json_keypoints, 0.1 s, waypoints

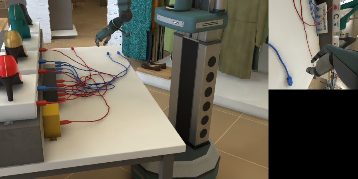R 327 -334 83, -14 -60 -79, 99 -13 -8, 11, tips 15 29 125, 15 65 125, 7 44 74. Base. Camera 1215 1303 628, -52 -75 -41, -83 56 2
{"arm": {"points": [343.4, -262.4, 178.0, 311.7, -332.2, 84.5, 341.9, -336.1, 82.1], "thumb": [15.5, 28.9, 124.8], "index": [15.0, 65.1, 125.5], "middle": [6.6, 43.9, 74.4]}, "base": [0.0, 0.0, 0.000]}

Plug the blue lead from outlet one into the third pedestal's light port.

{"arm": {"points": [305.0, -287.8, 154.4, 267.7, -350.6, 57.9, 297.8, -359.8, 57.4], "thumb": [15.9, 28.9, 123.8], "index": [15.3, 64.7, 125.4], "middle": [6.6, 44.0, 74.6]}, "base": [-0.2, 0.0, 0.001]}
